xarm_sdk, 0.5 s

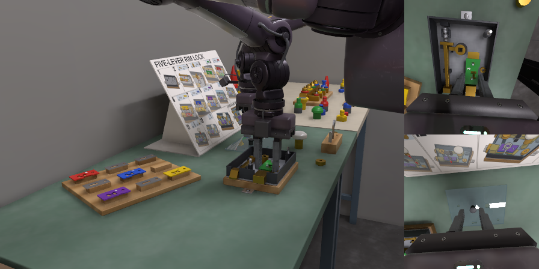R 539 -96 897, 0 0 -100, 38 -92 0, 34. L 322 78 895, 0 0 -100, -93 -37 0, 29. Base. Camera -214 708 1208, 74 -61 -28, -64 -77 -2
right.set_servo_cartesian([538.5, -96.2, 897.1, 179.9, 0.0, 22.6])
right.set_gripper_position(262)
left.set_servo_cartesian([321.5, 77.8, 895.4, -180.0, 0.2, -68.3])
left.set_gripper_position(228)
base.move(0.0, 0.0, 0.0)

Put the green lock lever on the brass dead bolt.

right.set_servo_cartesian([538.7, -96.2, 896.9, 179.9, 0.0, 22.6])
left.set_servo_cartesian([321.4, 77.9, 884.2, -180.0, 0.2, -68.3])
left.set_gripper_position(0)
base.move(-0.1, 0.0, 0.0)
